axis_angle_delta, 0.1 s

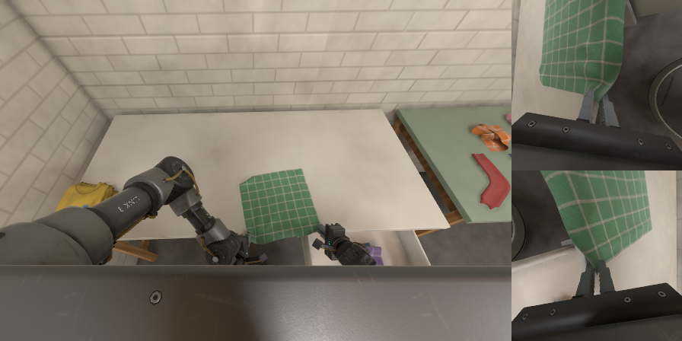R 331 -254 821, 65 15 -75, 75 2 66, 10. L 296 29 818, 64 -23 -73, -75 -2 -66, 12. Base. Head 0 57. Camera 120 0 1571, 54 0 -84, 0 -100 0

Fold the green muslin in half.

right position: -0.1 0.0 0.1; rotation: -0.10 0.99 0.00 2.6; gripper: 1.4
left position: -0.2 0.1 0.1; rotation: 0.00 1.00 0.00 2.5; gripper: 1.3
base: 0.0 0.0 0.0
